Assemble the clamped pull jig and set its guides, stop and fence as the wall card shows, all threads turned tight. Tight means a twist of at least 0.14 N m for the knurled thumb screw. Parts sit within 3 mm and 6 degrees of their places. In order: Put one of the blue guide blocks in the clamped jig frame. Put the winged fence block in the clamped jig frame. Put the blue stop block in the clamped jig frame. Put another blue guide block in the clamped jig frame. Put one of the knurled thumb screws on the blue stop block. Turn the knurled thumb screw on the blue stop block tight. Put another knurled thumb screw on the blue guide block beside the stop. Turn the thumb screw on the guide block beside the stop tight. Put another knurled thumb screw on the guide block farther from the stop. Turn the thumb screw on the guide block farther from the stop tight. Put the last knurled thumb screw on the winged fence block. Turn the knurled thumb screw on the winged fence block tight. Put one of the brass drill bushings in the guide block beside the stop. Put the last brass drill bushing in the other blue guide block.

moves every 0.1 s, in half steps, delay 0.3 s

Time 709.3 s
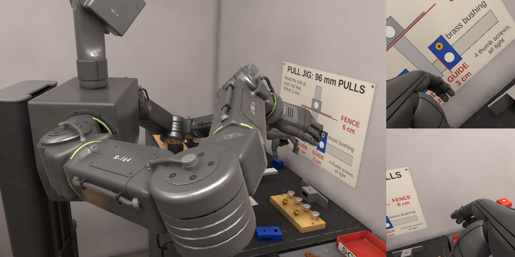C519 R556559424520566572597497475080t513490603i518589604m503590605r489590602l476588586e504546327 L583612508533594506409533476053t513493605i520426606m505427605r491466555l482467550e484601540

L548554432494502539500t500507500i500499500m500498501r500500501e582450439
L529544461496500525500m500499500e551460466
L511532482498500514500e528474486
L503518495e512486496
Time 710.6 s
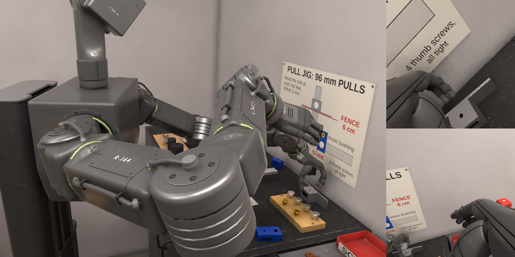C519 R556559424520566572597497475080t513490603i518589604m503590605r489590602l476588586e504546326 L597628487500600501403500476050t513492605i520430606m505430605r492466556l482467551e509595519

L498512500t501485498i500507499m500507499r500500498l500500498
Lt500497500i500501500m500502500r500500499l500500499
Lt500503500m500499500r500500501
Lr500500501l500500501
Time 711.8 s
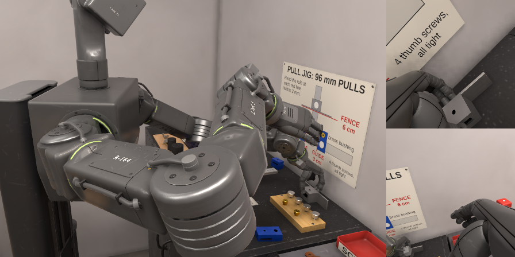C519 R556559424520566572597497475080t513490603i518589604m503590605r489590602l476588586e504546326 L597632487500600500403500476033t513483605i520438606m505438605r492466556l482467550e508597519

Lt503468488i498516496m499515495
Li498516496l501500498
Li498518495m499516494r500500498l501500498
Lr500500498
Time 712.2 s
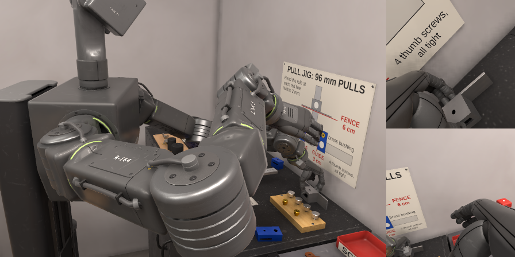C519 R556559424520566572597497475080t513490603i518589604m503590605r489590602l476588586e504546326 L597632487500600500403500476030t513481604i520439605m505439605r492466554l482467549e508597519

Lt503470488r500500498l500500498
hold
Lr500500498l500500498
L498490500498502500500
L496478501498506500500r500500498
L493464505500520498500
L485454510500542498500
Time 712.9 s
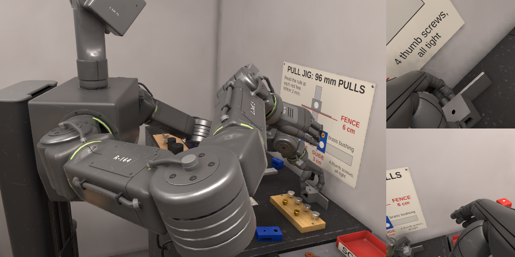C519 R556559424520566572597497475080t513490603i518589604m503590605r489590602l476588586e504546326 L597632487500600500403500476029t513481604i519439605m505439605r492466550l483467545e508597519

L480452517500562500500
L477454522500572500500
L477460522500578500500
L477468520500580498500
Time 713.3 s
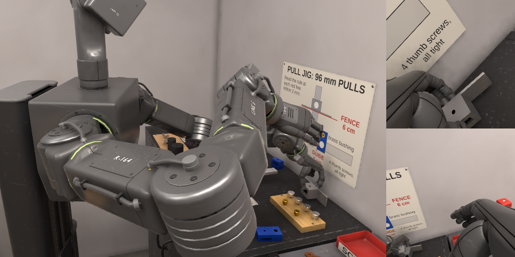C519 R556559424520566572597497475080t513490603i518589604m503590605r489590602l476588586e504546326 L597628488500600500401500485029t513481604i519439605m505439605r492467549l483467544e508596522

L477474520500580500500
L477480520500580500500
L477486520500580500500
L476492518500580498500
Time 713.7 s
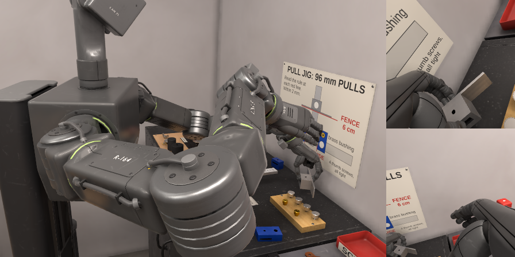C519 R556559424520566572597497475080t513490603i518589604m503590605r489590602l476588586e504546326 L593622491500600500403500525029t513481604i519439605m505439605r492467549l483467544e504592529

L478500515498580498500e513470504
L480506513498580500500e520456501
L482514513500580500500e529450494
L486524512500578500500e535452480
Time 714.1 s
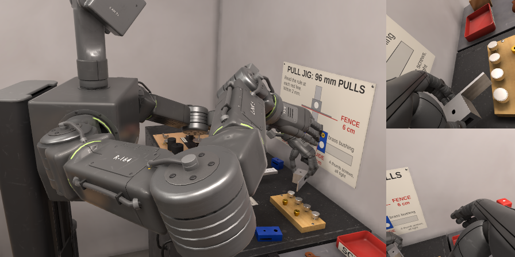C519 R556559424520566572597497475080t513490603i518589604m503590605r489590602l476588586e504546326 L590620494500600501423500564029t513481604i519439605m505439605r492467549l483467544e504589532

L487534510500576498500e544460467
L491544505500570498500e551470452
L494546503500556498500e545480447
L496542499500536498500e536490456
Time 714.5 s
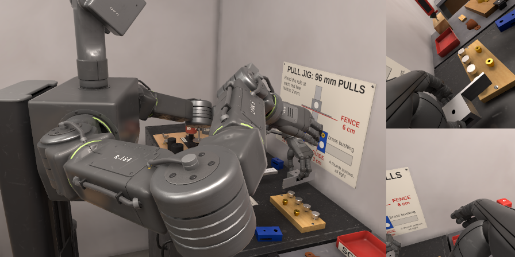C519 R556559424520566572597497475080t513490603i518589604m503590605r489590602l476588586e504546326 L587622497500600500458500591029t513481604i519439605m505439605r492467549l483467544e507583532

L498530498
hold
hold
hold
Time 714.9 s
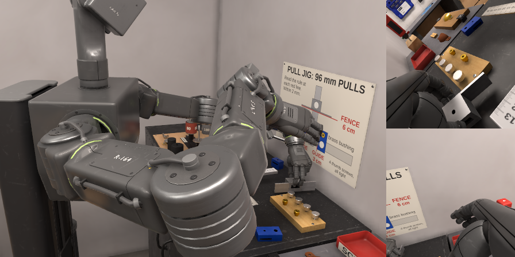C519 R556559424520566572597497475080t513490603i518589604m503590605r489590602l476588586e504546326 L587630497501600499490501599029t513481604i519439605m505439605r492467549l483467544e513579526

hold
Lt501484496i500509498m500508498
L496498499t501500500i500501500m500501500
Lt500501500i500499500m500499500
Lt500501500i499498500m500498500
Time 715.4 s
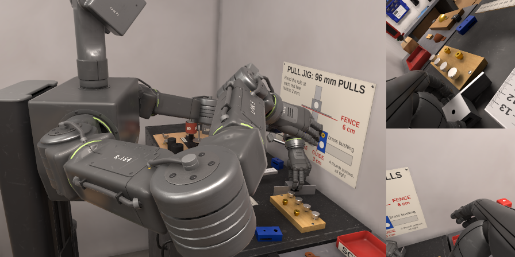C519 R556559424520566572597497475080t513490603i518589604m503590605r489590602l476588586e504546326 L587632497501600499493501600029t513481604i519439605m505439605r492467549l483467544e514579524

Lt500501500i500498500m500498500
Lt500502500i500497500m500497500
Lt500509500i500492500m500492500r500500502l500500502
Lt500508500i500493500m500493500r500499504
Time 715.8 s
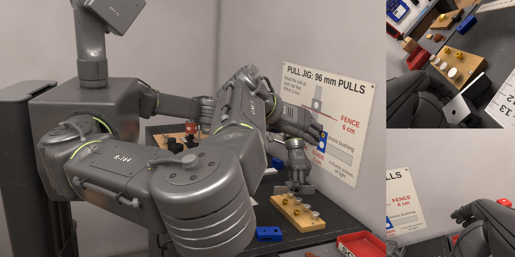C519 R556559424520566572597497475080t513490603i518589604m503590605r489590602l476588586e504546326 L586632497501600499493501600034t513484604i519437605m505437605r492467549l483467544e514579525

Lt500505500i501497500m500497500l500501502
Lr500501503l500500503
L498492500t500505500i500496500m500496500r499500502
L498478500i500495500m500494500l500500502e506482501
L498468498500490500500r500500502e498476516
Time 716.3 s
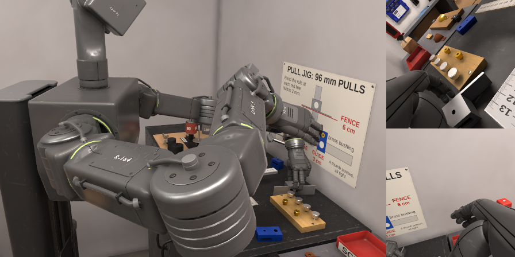C519 R556559424520566572597497475080t513490603i518589604m503590605r489590602l476588586e504546326 L586632497501600499493501600049t513491604i519430605m505430605r492466552l482468546e514579525

L500468498500472500500t500502500i500498500l500500501e485482533
L499476496500452502500r500500501
L500484498500438500500
L500490498500432500500l500500501
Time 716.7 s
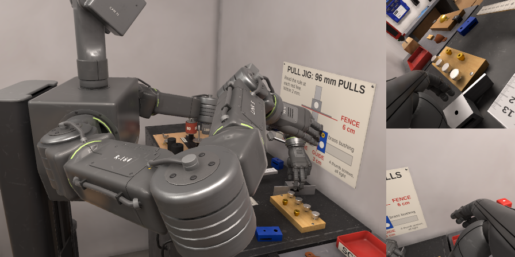C519 R556559424520566572597497475080t513490603i518589604m503590605r489590602l476588586e504546326 L587631497501600499493501600056t513495604i520426606m505426605r491466554l482468549e514577526

L500492498498430500500
L498494498498428500500
L498496498498428500500
L498498498500428498500
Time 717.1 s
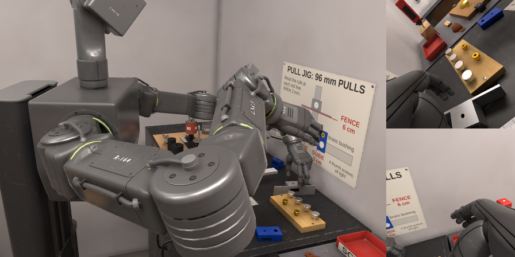C519 R556559424520566572597497475080t513490603i518589604m503590605r489590602l476588586e504546326 L587627497500600501463500593059t513497604i520425606m505424605r492466555l482468550e508576534

L498498498500428498500
L498498500498428498500
L498498500498428500500
L496498501498426500500
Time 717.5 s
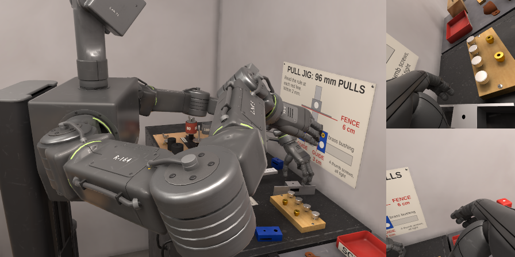C519 R556559424520566572597497475080t513490603i518589604m503590605r489590602l476588586e504546326 L587626497500600501430500572059t513497604i520425606m505424605r492466555l482468550e503574540

L496500501500426500500
L494500503500428500500
L494502503500434500500
L494502503500444498500
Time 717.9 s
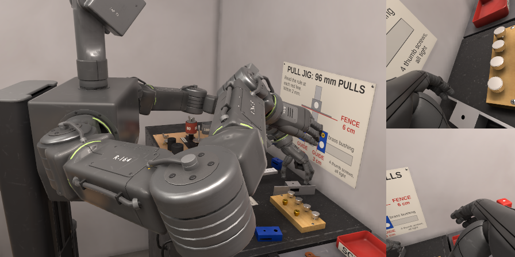C519 R556559424520566572597497475080t513490603i518589604m503590605r489590602l476588586e504546326 L587626497500600500408500539059t513497604i520425606m505424605r492466555l482468550e501573542

L496502501500460498500
L496502501500474498500
hold
hold
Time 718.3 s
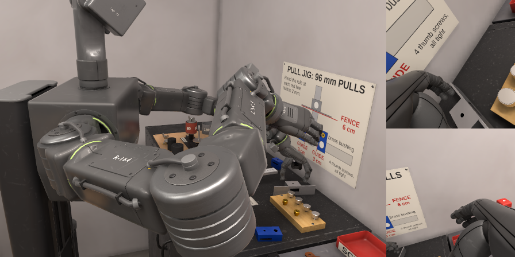C519 R556559424520566572597497475080t513490603i518589604m503590605r489590602l476588586e504546326 L586627498500600500400500503059t513497604i520425606m505424605r492466555l482468550e501574542

hold
hold
L498510500
L498520500500500502500
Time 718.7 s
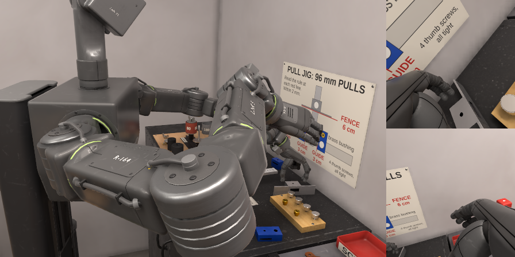C519 R556559424520566572597497475080t513490603i518589604m503590605r489590602l476588586e504546326 L586627498500600500400500492059t513497604i520425606m505424605r492466555l482468550e502575541

L496526501
L496526499t500497500i500502500m500503500
L498520498t500495500i500501500m500502500
L498512498t500485499i500506500m500507499r500500498l501499498
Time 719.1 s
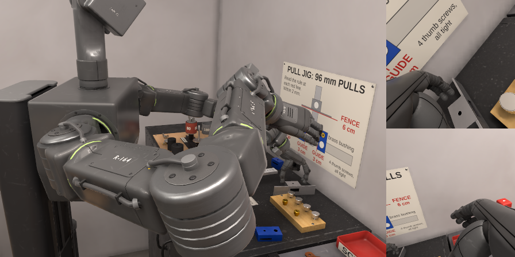C519 R556559424520566572597497475080t513490603i518589604m503590605r489590602l476588586e504546326 L586629498500600500400500492059t513497604i520425606m505424605r492466555l482468550e502575541

L498506500t500498500i500501500m500501500r500500501l501500500
Lt500503500r500500501
Li500499500r500500501l500500501
Lt500497500i500502500m500503500
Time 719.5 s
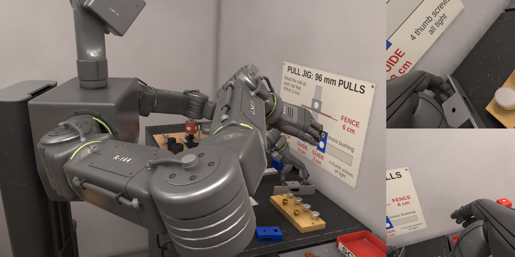C519 R556559424520566572597497475080t513490603i518589604m503590605r489590602l476588586e504546326 L586633498499600500400499492046t513488604i520429606m505429605r492466554l482467549e502577540

Li500504500m500505500
Li500504500
Lt500496500i500504500m500505500
Lt500496500i500505500m500505500
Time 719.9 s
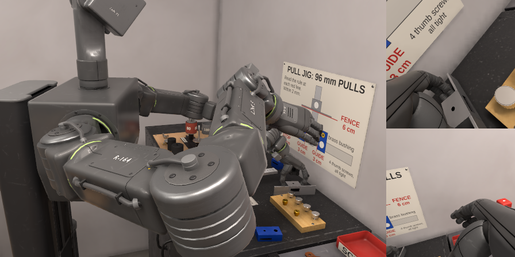C519 R556559424520566572597497475080t513490603i518589604m503590605r489590602l476588586e504546326 L586633498499600500400499492049t513490604i520429606m505429605r492466556l482467550e502577540

Lt500501500i500505500m501500500
Lt500495499i500502499m500502499
Lt501482497i499507499m500508498r500500498l500500498
Lt502470492i499513498m500514497
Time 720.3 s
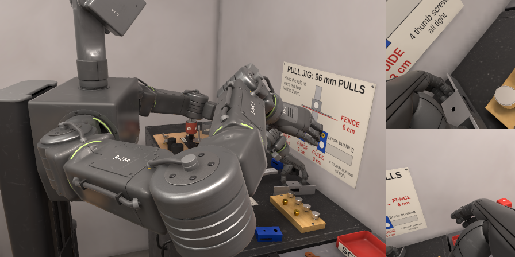C519 R556559424520566572597497475080t513490603i518589604m503590605r489590602l476588586e504546326 L586633498499600500400499492041t513488605i520433606m505434605r492466556l482467550e502577540

Lt503468490i499516497m500516496r500500497l501500498
Lt503467489i499518496m499517495l501499498
Lr500500498
Lr500500498l500500498
Lm500517495r500500498l500500498
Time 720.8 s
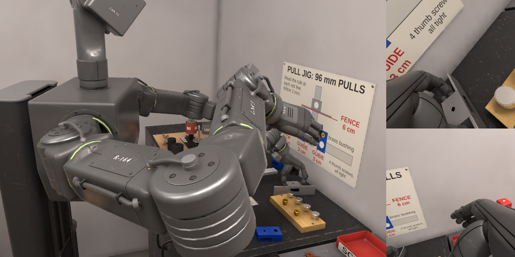C519 R556559424520566572597497475080t513490603i518589604m503590605r489590602l476588586e504546326 L586633498499600500400499492038t513485604i520434605m506434605r492466553l482467548e502577540

hold
Lr500500498l500500498
hold
L498496498
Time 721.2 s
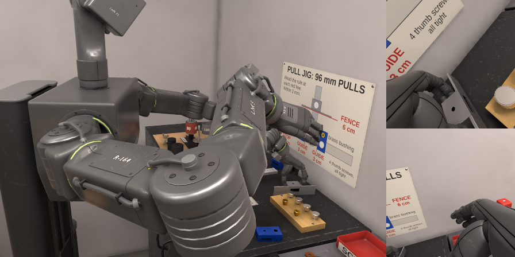C519 R556559424520566572597497475080t513490603i518589604m503590605r489590602l476588586e504546326 L586633498499600500400499492038t513485604i520435605m505434605r492466551l482467545e502577540

L498492498r500499498l500499499
L502486498500504500500
L507480495500510500500
L517480493500526500500e511484494
L523484494500546500500
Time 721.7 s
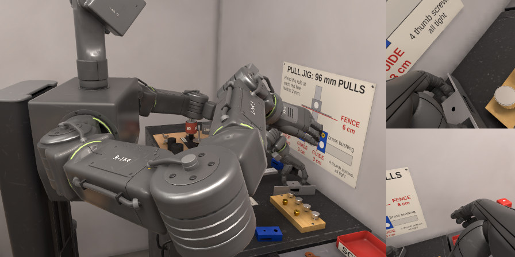C519 R556559424520566572597497475080t513490603i518589604m503590605r489590602l476588586e504546326 L586633498499600500400499492038t513485604i520435605m506434605r492466549l482466544e502577540

L526488500500564500500r500499499l500499499
L524494509500574498500
L519496517500576498500
L510496525500578498500
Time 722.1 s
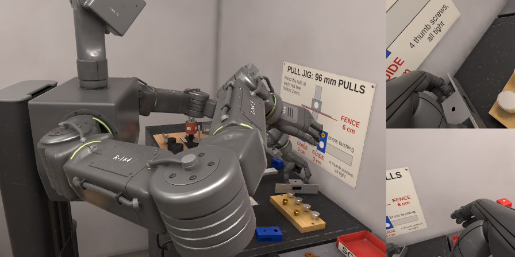C519 R556559424520566572597497475080t513490603i518589604m503590605r489590602l476588586e504546326 L588630497499600500400499503038t513485604i520435605m506434605r492466548l482466543e503575540

L503494530500578498500
L493492533500578498500
L483486537498578498500
L472482541498578498500
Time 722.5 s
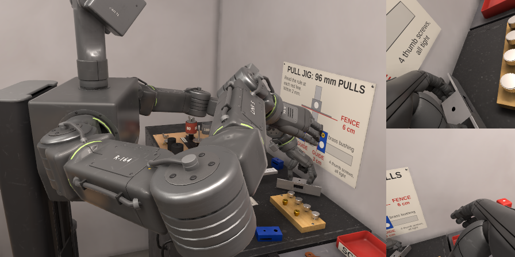C519 R556559424520566572597497475080t513490603i518589604m503590605r489590602l476588586e504546326 L592630500499600501410498543038t513485604i520435605m506434605r492465547l482465542e504574539

L460476542498576500500
L451470538500572500500
L450468530500560500500
L456472519500540500500
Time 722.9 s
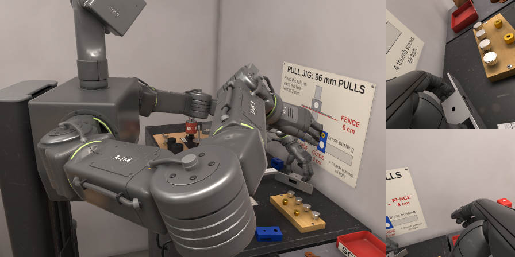C519 R556559424520566572597497475080t513490603i518589604m503590605r489590602l476588586e504546326 L590629506499600501435499576038t513485604i520435605m506434605r492465547l482465542e505576538

L467480509500522500500
L480488503
hold
hold
